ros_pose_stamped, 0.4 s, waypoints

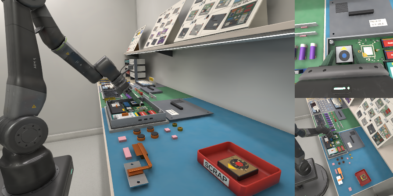R 490 204 46, 61 1 -79, 2 -100 0, 61. Base. Camera 321 -582 256, 27 93 -24, 96 -29 -3
pose: {position: {x: 0.4899, y: 0.2036, z: 0.0465}, orientation: {x: -0.946, y: -0.008, z: -0.325, w: 0.002}}
gripper: {position: 0.0608}
base: {forward: 0.0000, left: 0.0000, turn_left: 0.000}

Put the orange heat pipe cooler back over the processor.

pose: {position: {x: 0.4811, y: 0.1699, z: 0.0939}, orientation: {x: -0.944, y: 0.151, z: -0.288, w: 0.050}}
base: {forward: -0.0001, left: 0.0000, turn_left: 0.000}
